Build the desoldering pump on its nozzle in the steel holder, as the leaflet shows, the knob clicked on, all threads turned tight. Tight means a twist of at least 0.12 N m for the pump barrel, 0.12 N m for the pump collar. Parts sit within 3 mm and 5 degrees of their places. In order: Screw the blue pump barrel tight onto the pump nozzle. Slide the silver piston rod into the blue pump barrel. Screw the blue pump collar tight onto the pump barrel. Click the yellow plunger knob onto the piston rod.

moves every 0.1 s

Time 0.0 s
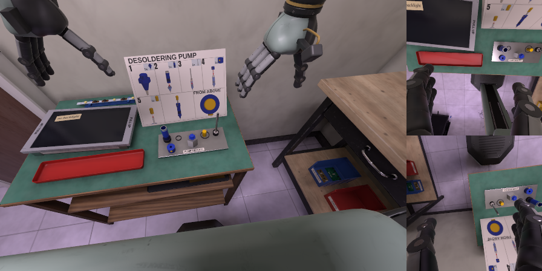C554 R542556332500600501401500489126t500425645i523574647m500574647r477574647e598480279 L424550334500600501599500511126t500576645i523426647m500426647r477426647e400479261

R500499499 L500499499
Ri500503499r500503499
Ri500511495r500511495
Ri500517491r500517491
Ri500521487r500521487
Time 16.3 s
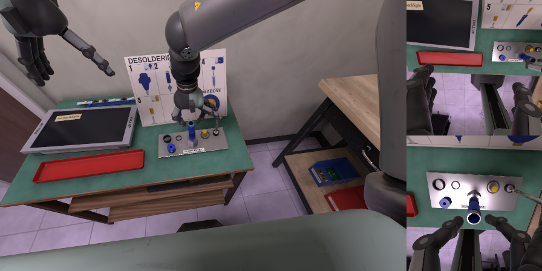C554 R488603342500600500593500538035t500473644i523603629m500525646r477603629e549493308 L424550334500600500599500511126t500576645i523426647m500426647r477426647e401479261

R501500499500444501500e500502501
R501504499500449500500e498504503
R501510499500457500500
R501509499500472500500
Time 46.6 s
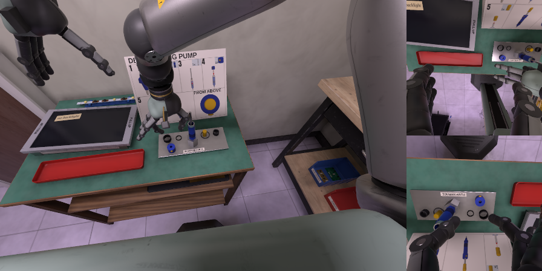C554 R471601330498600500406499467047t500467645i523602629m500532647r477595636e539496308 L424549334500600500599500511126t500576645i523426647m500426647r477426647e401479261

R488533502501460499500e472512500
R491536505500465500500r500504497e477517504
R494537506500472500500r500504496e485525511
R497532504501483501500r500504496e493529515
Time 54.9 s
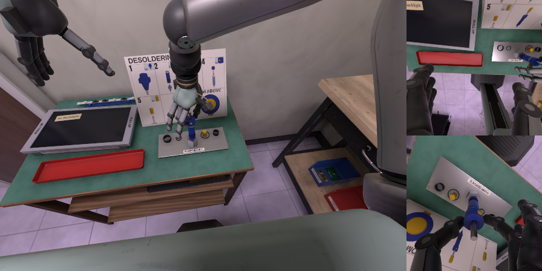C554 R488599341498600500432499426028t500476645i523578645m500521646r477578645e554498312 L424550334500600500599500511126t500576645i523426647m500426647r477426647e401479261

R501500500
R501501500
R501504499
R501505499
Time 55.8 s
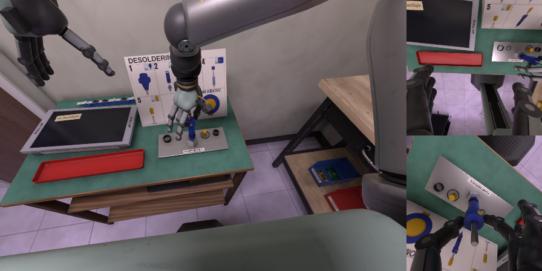C554 R488601342498600500432499426028t500476645i523578645m500521646r477578645e554499313 L424550334500600500599500511126t500576645i523426647m500426647r477426647e401479261

R501502499
R501502499500503500500
R501501499500520500500e500504503
R501501499500538500500
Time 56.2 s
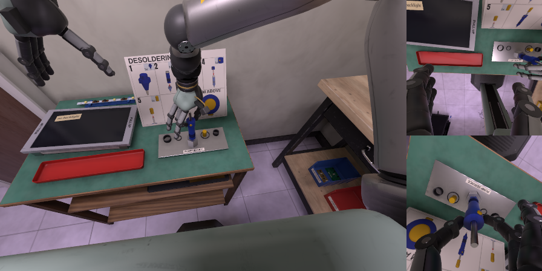C554 R488602342498600500419499441028t500476645i523578645m500521646r477578645e554500314 L424550334500600500599500511126t500576645i523426647m500426647r477426647e401479261

R501501499500548500500
R501501499500552500500e503513508
R501501499500554500500m500488496
R501501499500554499500t500509498
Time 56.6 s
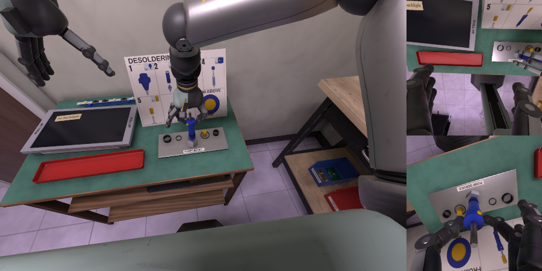C554 R488602342498600501401498514028t500476645i523578645m500521646r477578645e556505317 L424550334500600500599500511126t500576645i523426647m500426647r477426647e400479261

R501501499499551499500e500513507
R501501499500545500500
R501501499500528500500
R501501499500510500500
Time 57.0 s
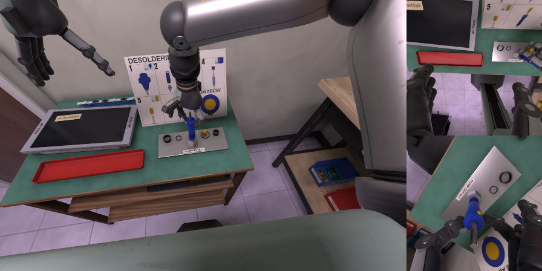C554 R488602342499600501421499562028t500476645i523578645m500521646r477578645e557509319 L424550334500600500599500511126t500576645i523426647m500426647r477426647e400479261

R501501499
hold
Rt500506499m500491498
Rt500502499m500497499
R501501499500499500500t500499500m500501500
hold
Rt500499500
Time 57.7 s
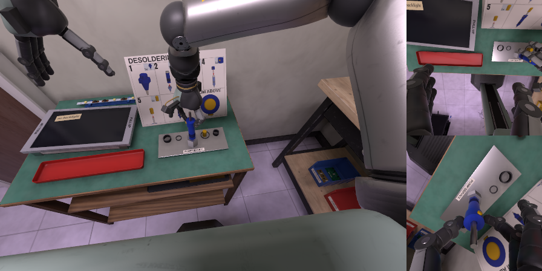C554 R488602342499600501421499562031t500475645i523578645m500523646r477578645e557509319 L424550334500600500599500511126t500576645i523426647m500426647r477426647e401479261

Rt500499500m500501500
R501500499500496500500t500497500i500502499m500503500r500502499
R501499499500479500500t500492500i500509495m500508500r500509496
R501499499500460500500t500493500i500514492m500507500r500516491e496490495
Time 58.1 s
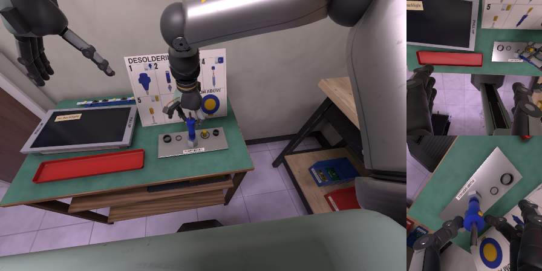C554 R488602342499600501414499551037t500472645i523580644m500526646r477580644e557509319 L424550334500600500599500511126t500576645i523426647m500426647r477426647e401479261

R501499499500449500500t500496500i500516490r500514492
R501498499500446500500i500515490r500513492e495487492
R501499499500444500500i500511492r500509493
R501499499500443500500i500507494r500508494
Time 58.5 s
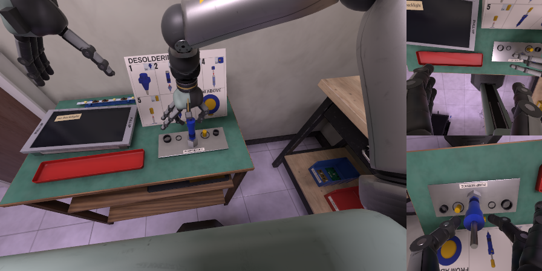C554 R488602342499600501403500474045t500468645i523599633m500531646r477598633e555503315 L424550334500600500599500511126t500576645i523426647m500426647r477426647e401479261

R501498499500444500500e493487491
R501498499500444500500i500502498
R501498499500444500500
R501499499500443500500r500501499e492487490
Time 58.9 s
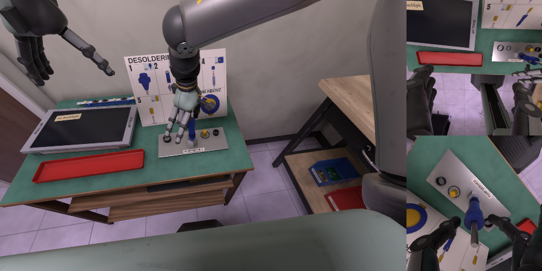C554 R488602342500600501455500411045t500468645i523602629m500531646r477602630e552497311 L424549334500600500599500511126t500576645i523426647m500426647r477426647e401479261

R501499500500444500500r500501499
R501499499500444500500
R501499499500444501500e496494495
R502499499500444501500r500502498e500499500
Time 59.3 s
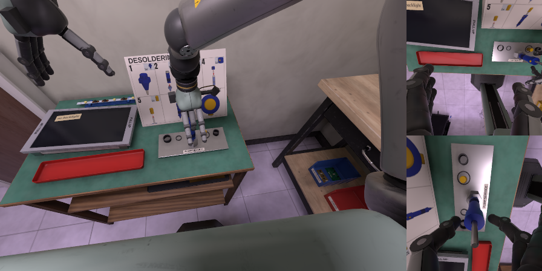C554 R488602342499600501536501407045t500468645i523602629m500531646r477601631e549493307 L424550334500600500599500511126t500576645i523426647m500426647r477426647e401479261

R502499500501443500500e499500500
R501499499501444500500e499502501
R501499499500443500500e499502501
R501499499500444500500e498501501
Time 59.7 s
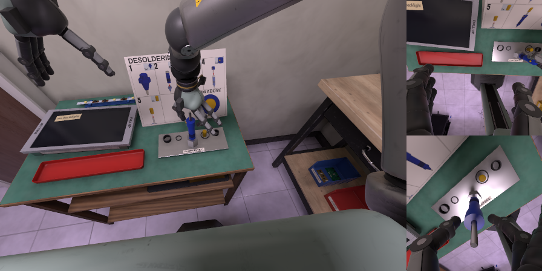C554 R488602342499600501590501456045t500468645i523602629m500531646r477601631e549492307 L424550334500600500599500511126t500576645i523426647m500426647r477426647e401479261

R501499499500444500500e499501501
R501499499500443500500e499502501
R501500499500443500500e499502501
R501499499500444500500e499501501
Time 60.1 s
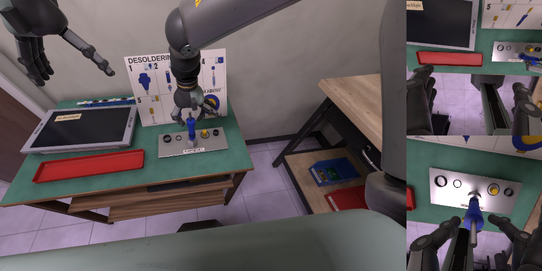C554 R488602342499600501588500547045t500468645i523602629m500531646r477601631e549492307 L424550334500600500599500511126t500576645i523426647m500426647r477426647e401479261

R501499499500448500500e498500500
R501499499500455500500
R501500499500472500500
R501499499
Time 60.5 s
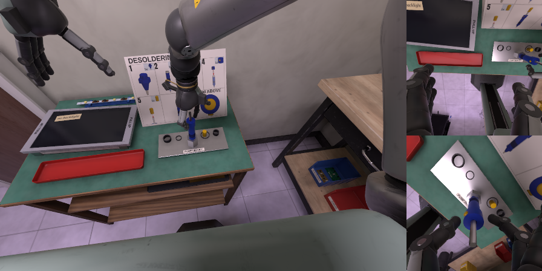C554 R488602342500600501543500590045t500468645i523602629m500531646r477601631e548491306 L424550334500600500599500511126t500576645i523426647m500426647r477426647e401479261

R501499499
hold
Rt500502500m500499500r500502498
Rt500505500m500495500
hold
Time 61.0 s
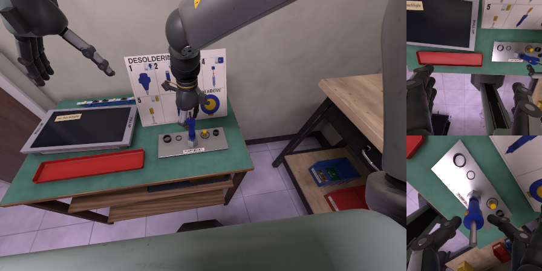C554 R488602342500600501542500591041t500470645i523602629m500529646r477601631e548491306 L424550334500600500599500511126t500576645i523426647m500426647r477426647e401479261

Rt500505500m500495500r500502498
Rt500505500m500496500
Rt500505500m500496500
Rt500503499m500495499r500502498
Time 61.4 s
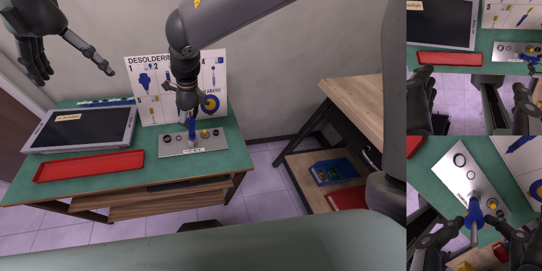C554 R488602342500600501543500591031t500475645i523602629m500524646r477600632e548491306 L424550334500600500599500511126t500576645i523426647m500426647r477426647e401479261

Rt500511497i500496504m500484495r500499500
R500500499500503500500t500517493i500494505m500473489r500497503
R500500499500520500500t500518493i500494505m500474489r500495504
R501500499501540501500t500517494i500494505m500476491r500495504
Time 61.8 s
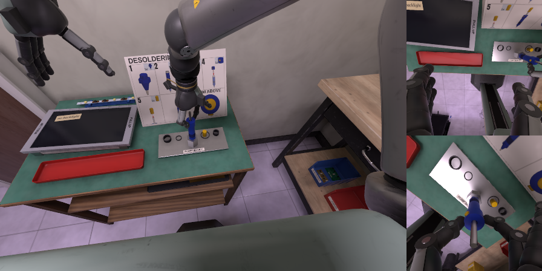C554 R488602342500600501560500580027t500477644i523597634m500521646r477595636e548492307 L424550334500600500599500511126t500576645i523426647m500426647r477426647e401479261

R501500499501552501500t500515495i500494505m500478492r500494504
R501500499500556500500t500514496i500493505m500479493
R501500498500556500500m500480493r500496503
R501500499500557501500t500513496r500495503
